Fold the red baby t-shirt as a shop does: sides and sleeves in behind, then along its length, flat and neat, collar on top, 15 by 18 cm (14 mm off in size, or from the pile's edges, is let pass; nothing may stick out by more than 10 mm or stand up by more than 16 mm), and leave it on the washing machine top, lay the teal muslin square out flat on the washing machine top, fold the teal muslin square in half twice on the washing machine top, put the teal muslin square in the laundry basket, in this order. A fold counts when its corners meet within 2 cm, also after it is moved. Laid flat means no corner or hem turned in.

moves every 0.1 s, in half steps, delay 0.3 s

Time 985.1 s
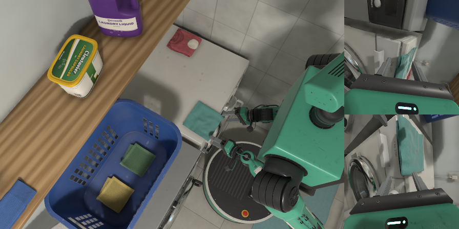C569 R567852379416552514452416524060e703800370 L548852348425538554468407519059e633802242

hold
R498500500
R496502500 L498502500
Re497502508 L496502500
R498500500
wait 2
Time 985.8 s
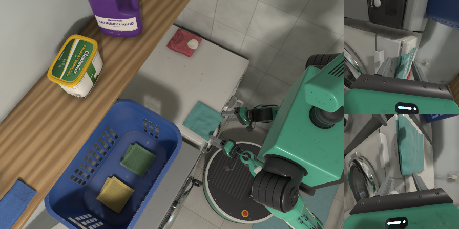C569 R566853379416552514452416523060e703800371 L548853348425538554468407519059e633802242

R496500500 L498500500502500500500
R492500499 L496500500
R490502501 L492500501
R490502501 L492500503500502500500
R488502501500500502500 L492500503
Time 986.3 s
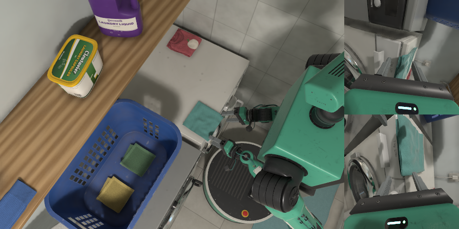C569 R565853379416552514452416523060e702801372 L547853348425537555468407519059e632802241

R488500501 L492500501
R486500503 L490500503
R486500503500502500500 L490500505
R484500503 L488500505
R482500504 L488500505
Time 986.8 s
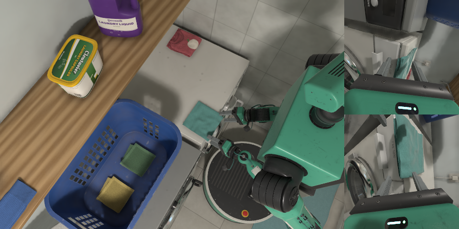C569 R563853380415551514452415524060e699803372 L545853349425537555468407519059e631803243

R480500504 L485498507
R480500504 L485498509
R482500502 L487500507
R484498503 L490500505
R488498501 L492498503
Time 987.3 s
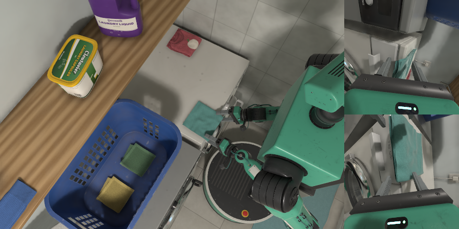C569 R558854381416551515453415524060e695805372 L542853351425537555468407519059e630805245

R492498501500500500492 L494498503502500500492
R498494500 L496494502
R502490498500500500489 L500490500500500500493
R504486496 L504488496
R504486496500500502495 L506490495500500500495
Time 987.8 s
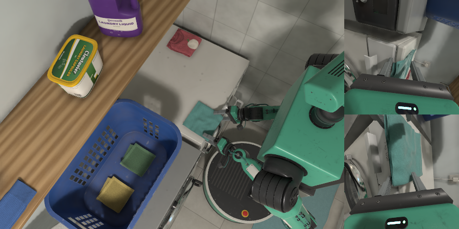C569 R555853381416552515452415524052e693807373 L540852352425537556468407518051e629806246

R506490497 L506492495
R506492497500500500495 L508494495500500500495
R506492497e505496506 L506494495
R504494496500500500497 L504492496
R502496498
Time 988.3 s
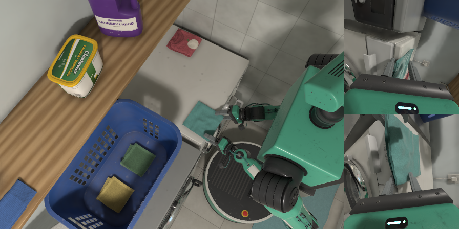C569 R557850381415551514453415525035e695806373 L542850351425537555468407519033e630805245

hold
hold
R498498500502498500500 L496500502500498500497
R496498502502498500494 L492500503
L492500503498500502496
R498500500500500500496 L494500501498500502491
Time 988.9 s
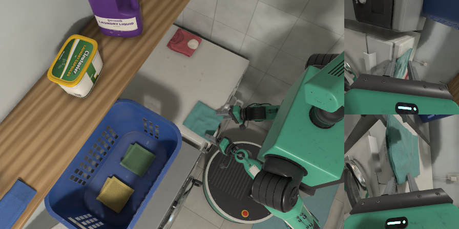C569 R558850380415551514453415524032e696805374 L542849351425537555468407519033e631804245

L498500500500500500500
R500498498500500500497 L500498500
hold
hold
R500500500500500500497 L500500498500500500495
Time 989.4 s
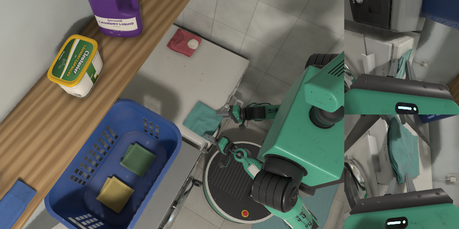C569 R557850381415551514453415524019e695806375 L541849351425537555468407519021e630805246

L498498500
R500496500500500500495 L498498500500500500495
L498498500
R500496500502500500496 L498498500500500500496
R500498498 L500500500
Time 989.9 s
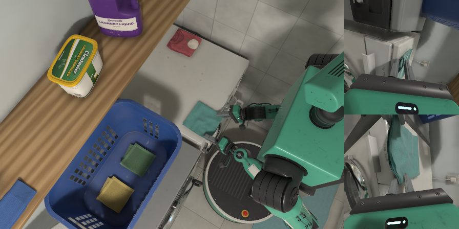C569 R558850380415552514452415524011e696805375 L541849351425537555468407519011e630805246

R502500498 L500502498
R502500498
hold
L500500500
R500500498500500500495 L500500500500500500495
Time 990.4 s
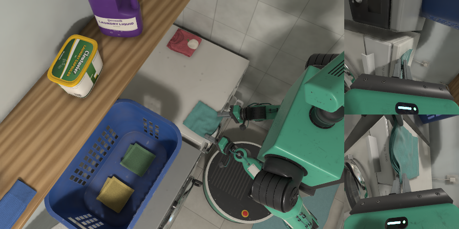C569 R558849380415551514452415523006e696805374 L541849351425537555468407519006e630805245

R500498498
hold
hold
hold
hold
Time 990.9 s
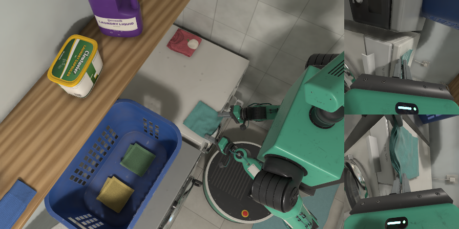C569 R558849380415551514452415523004e696805374 L541849351425537555468407519004e630805246

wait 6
R500496500 L500496500
R500486500e500488500 L500486500e502488502
R500474500e500472498 L500472498e502472502
R498460500e498460498 L500460498e500460500
R498448498e500456500 L500450498e500456498
R500446498e502456502 L498446500e500456498
R500452500e502456502 L498452500e500458500
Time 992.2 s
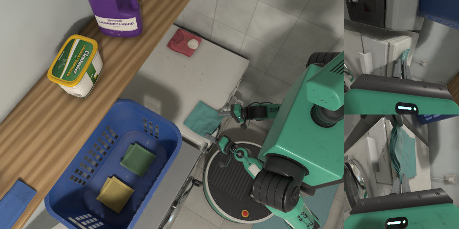C569 R558842380415551514452415523004e696800374 L541843351425537555468407519004e630800246

R500458500e500458500 L500458500e500458500
R498458500e500458498 L500460500e500458500
R500454498e500456498 L500456498e500456500
R500456498e500456500 L500456498e500456500
R500456498e500456500 L500456498e500456500
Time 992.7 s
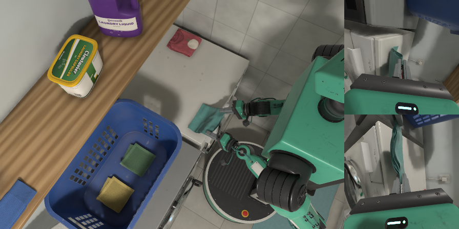C569 R558831380415551514452415523004e696789374 L541832351425537555468407519004e630789245

R498456500e500458500 L500456500e500458502
R498458500e500458500 L500458500e500458502
R500462500e500458500 L500460500e500458502
R500468500e500458498 L500468500e500458504
R500480500e498470496 L498480498e500470504
